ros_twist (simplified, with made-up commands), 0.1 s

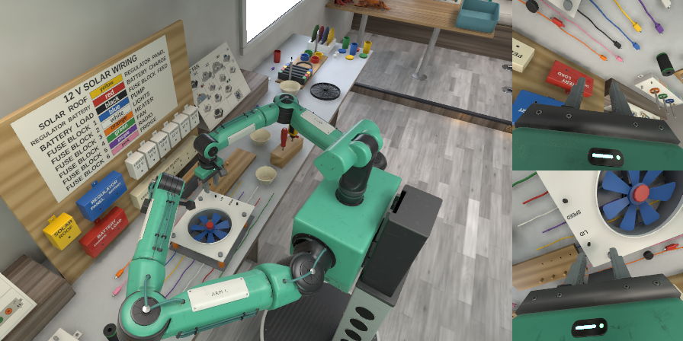R 574 27 163, 0 0 -100, 8 100 0, 41. L 568 340 256, 38 27 -89, -57 82 0, 42. Base. Camera -82 697 1160, 39 -59 -70, -83 -56 1

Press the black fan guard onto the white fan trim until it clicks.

right_twist: {linear: {x: 0.000, y: 0.000, z: 0.000}, angular: {x: 0.00, y: 0.00, z: 0.00}}
right_gripper: {position: 0.041}
left_twist: {linear: {x: 0.000, y: 0.000, z: 0.000}, angular: {x: 0.00, y: 0.00, z: 0.00}}
left_gripper: {position: 0.042}
cmd_vel: {linear: {x: 0.073, y: -0.281}, angular: {z: -0.27}}
